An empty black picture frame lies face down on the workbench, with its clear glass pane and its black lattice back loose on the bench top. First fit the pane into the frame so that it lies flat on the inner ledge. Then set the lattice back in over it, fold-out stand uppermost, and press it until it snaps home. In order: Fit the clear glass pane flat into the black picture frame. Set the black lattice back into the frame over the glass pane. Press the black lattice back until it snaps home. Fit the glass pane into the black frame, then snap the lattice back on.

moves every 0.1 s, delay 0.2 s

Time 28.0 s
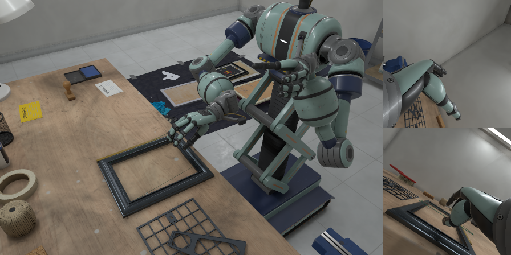C538 R495656422449573455442432455040t513536625i520590626m496591625r484592625e516649537 L547587408407487466464512593096t515512623i521394624m504394625r487393622e619666426

R502504500512499486500e499475489
R505501502510500488500e500476490
R507499504508500490500e500479492
R508499505m500501500r502500499e499486496
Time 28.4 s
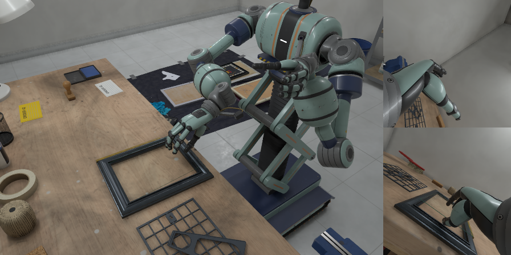C538 R496660422466589468431454445040t513536625i520590626m496591625r484592625e513638534 L547587408407487466464512593096t515512623i521394624m504394625r487393622e619666426

R509500506502500498500i501502499m504502500r503501498e500494498
R509499506m506502500r503501498e500496499
R509497505m505501500r502502498e500493498
R509491505501500499500i501501500m503500500e499485497
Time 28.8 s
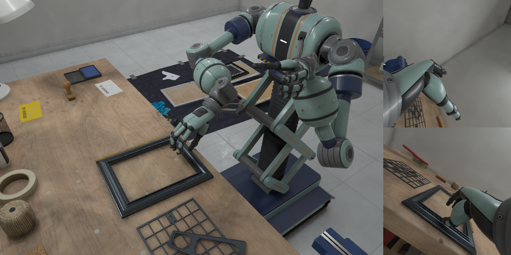C538 R499660423473592473428462442040t513537624i520591626m499593625r486592624e512632533 L547587408407487466464512593096t515512623i521394624m504394625r487393622e619666426

R508481505503501497500m502500500r501501499e500477495
R502470502504503495500i500501500e503467492
R497463498503505495500e508460487 Le498501502
R495463497503506496500e511463488
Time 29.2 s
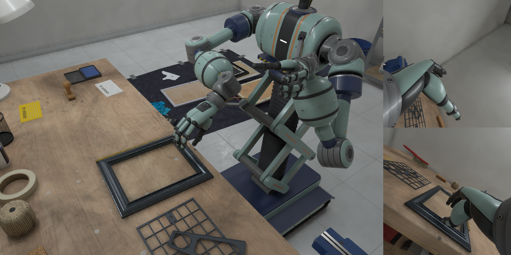C538 R502655425475594476426466442041t513537624i521593625m503593625r487594622e511624533 L547587408407487466464512593096t515512623i521394624m504394625r487393622e619666426

R495471498503505497500e512476489
R497478498502503498500
R498487500501502499500
R500493501
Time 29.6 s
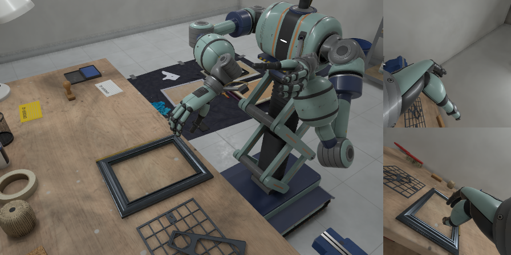C538 R500641424479596482420472447041t513537624i521593625m503593625r488594622e513608529 L547587408407487466464512593096t515512623i521394624m504394625r487393622e619666426

R501497501
hold
hold
hold
Lt517491502i501493497m500497500
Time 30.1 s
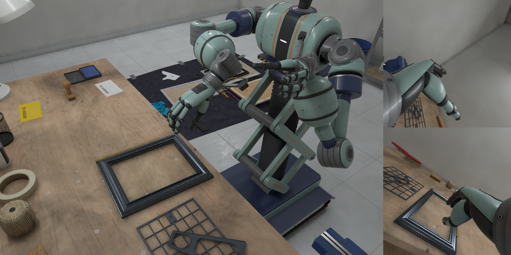C538 R499639424479596483419473447041t513537624i521593625m503593625r488594622e515606528 L547587408407487466464512593096t515512623i521394624m504394625r487393622e619666426

Lt548461497i502480490m500484497r499493498
Lt559431479i504471482m500471491r498479491
Lt536413459i505470476m500463482r497474486
Lt497423456m500471481r496474481
Lt481453472
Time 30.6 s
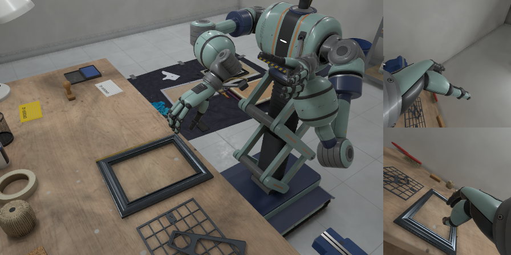C538 R499639424479596483419473447041t513537624i521593625m503593625r488594622e515606528 L547587408407487466464512593085t564476620i523376615m504377622r486384619e619666426

Li500497496m501494494r499494495
Lt491496500i497507507m500505505r500501501
Lt495511508i491537523m499543522r501523515
Lt489526512i492569525m500590508r504573513
